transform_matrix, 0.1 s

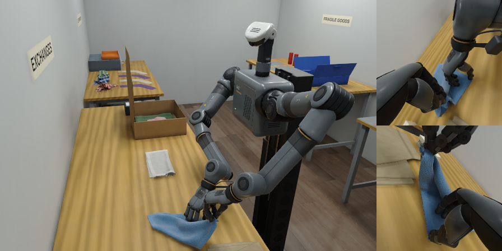R 406 275 18, 1 1 -100, 86 51 1, 36, tips 17 20 123, 26 72 124, 6 73 124, -15 73 121. L 384 375 130, 6 -5 -100, -75 66 -8, 0, tips 17 -39 123, 23 -47 124, 6 -52 125, -13 -47 121. Base. Camera 690 1153 860, -23 -88 -41, -97 25 1
right matrix: -0.514 0.858 0.008 0.406 0.858 0.514 0.012 0.275 0.006 0.013 -1.000 0.018; gripper: 0.036; thumb: 0.017 0.020 0.123; index: 0.026 0.072 0.124; middle: 0.006 0.073 0.124; ring: -0.015 0.073 0.121
left matrix: -0.658 -0.751 0.057 0.384 -0.753 0.656 -0.053 0.375 0.002 -0.078 -0.997 0.130; gripper: 0.000; thumb: 0.017 -0.039 0.123; index: 0.023 -0.047 0.124; middle: 0.006 -0.052 0.125; ring: -0.013 -0.047 0.121
base: 0.000 0.000 0.000

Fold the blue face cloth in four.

right matrix: -0.514 0.858 0.006 0.406 0.858 0.514 0.010 0.275 0.005 0.010 -1.000 0.014; gripper: 0.027; thumb: 0.017 0.025 0.123; index: 0.026 0.069 0.124; middle: 0.006 0.069 0.124; ring: -0.014 0.067 0.121
left matrix: -0.658 -0.751 0.056 0.384 -0.753 0.656 -0.053 0.375 0.003 -0.078 -0.997 0.130; thumb: 0.022 -0.072 0.106; index: 0.022 -0.029 0.115; middle: 0.006 -0.039 0.119
